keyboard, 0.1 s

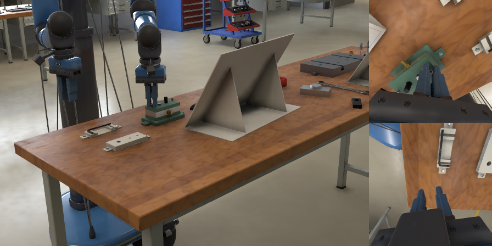R -371 439 1486, 0 100 0, 83 0 -55, 24. L -121 500 1593, 0 100 0, -100 0 10, 9. Base. Camera 571, -1 34 94, 100 3 0

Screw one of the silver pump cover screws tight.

L> e12 x9
